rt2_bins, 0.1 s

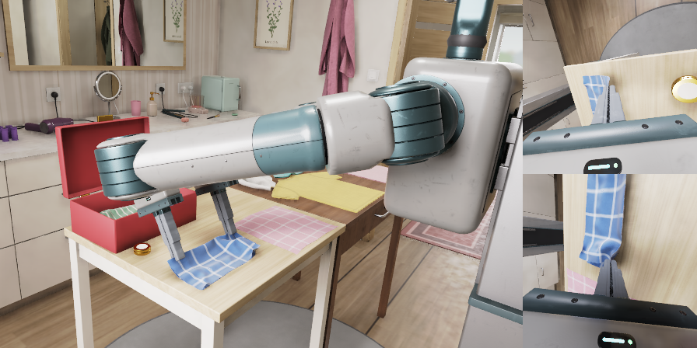R 549 50 40, -45 0 -89, 89 0 -45, 2. L 550 245 39, -50 0 -87, 87 -1 -50, 2. Base. Camera -112 859 534, 55 -78 -30, -80 -59 7

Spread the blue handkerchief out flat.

0 124 128 134 128 124 128 255 125 128 135 128 122 128 255 128 128 128
